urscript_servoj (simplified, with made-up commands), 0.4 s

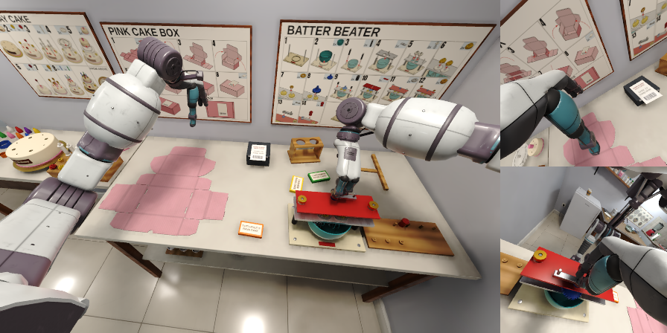R joints 87 47 -95 94 117 -101 -123, 534 -243 211, -7 1 -100, -98 16 7, 0, tips 22 50 152, 34 65 154, 8 64 154. L joints 53 39 -26 103 39 -92 28, 743 286 348, 0 0 -100, -100 0 0, 119, tips 21 13 152, 30 -130 154, 6 -130 154. Torso joints 568. Base. Camera 106 9 748, 68 8 -73, 12 -99 0
right: servoj([1.5224, 0.8234, -1.6602, 1.6350, 2.0377, -1.7691, -2.1483])
right: rq_move(255)
right: set_thumb([0.022, 0.050, 0.152])
right: set_index([0.034, 0.065, 0.154])
right: set_middle([0.008, 0.064, 0.154])
left: servoj([0.9231, 0.6752, -0.4594, 1.7924, 0.6741, -1.6123, 0.4954])
left: rq_move(0)
left: set_thumb([0.021, 0.013, 0.152])
left: set_index([0.030, -0.130, 0.154])
left: set_middle([0.006, -0.130, 0.154])
set_torso([0.568])
set_base([0.000, 0.000, 0.0000])

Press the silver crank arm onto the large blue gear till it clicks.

right: servoj([1.5121, 0.7732, -1.6758, 1.5450, 2.1000, -1.8504, -2.1513])
right: set_thumb([0.025, 0.079, 0.139])
right: set_index([0.031, 0.050, 0.148])
right: set_middle([0.007, 0.050, 0.146])
left: servoj([0.9221, 0.6753, -0.4595, 1.7923, 0.6740, -1.6120, 0.4955])
set_base([0.000, 0.000, 0.0002])
